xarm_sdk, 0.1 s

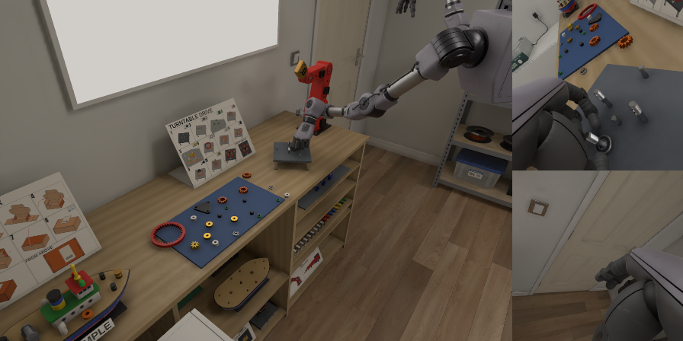R 622 38 644, 0 0 -100, 100 0 0, 96, tips 15 -12 123, 26 105 124, 5 106 125, -16 106 122, -40 102 103. L 428 572 68, 0 0 -100, 73 -69 0, 15, tips 15 -25 108, 23 -67 110, 5 -43 73, -11 -40 65, -27 -38 58. Base. Camera -960 1043 891, 82 -15 -54, -18 -98 0
right.set_servo_cartesian([621.7, 38.1, 644.5, -180.0, 0.0, 90.0])
right.set_gripper_position(850)
right.move_thumb(15.0, -12.0, 123.1)
right.move_index(25.9, 105.4, 124.4)
right.move_middle(5.0, 106.3, 125.3)
right.move_ring(-16.1, 106.2, 121.7)
right.move_little(-39.7, 102.0, 103.2)
left.set_servo_cartesian([428.2, 572.5, 68.2, 179.9, -0.2, 46.6])
left.set_gripper_position(132)
left.move_thumb(15.3, -25.3, 108.2)
left.move_index(22.7, -67.3, 109.7)
left.move_middle(5.0, -43.1, 73.1)
left.move_ring(-11.3, -40.2, 64.7)
left.move_little(-27.2, -38.2, 57.6)
base.move(0.0, 0.0, 0.0)

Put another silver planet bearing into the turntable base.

right.set_servo_cartesian([621.7, 38.2, 644.5, -180.0, 0.0, 90.0])
left.set_servo_cartesian([427.8, 573.1, 92.9, 179.9, -0.2, 46.6])
left.set_gripper_position(135)
left.move_thumb(15.3, -25.4, 108.2)
left.move_index(23.2, -67.6, 109.6)
left.move_middle(5.0, -43.2, 73.5)
left.move_ring(-11.3, -40.0, 66.0)
left.move_little(-27.4, -37.9, 58.9)
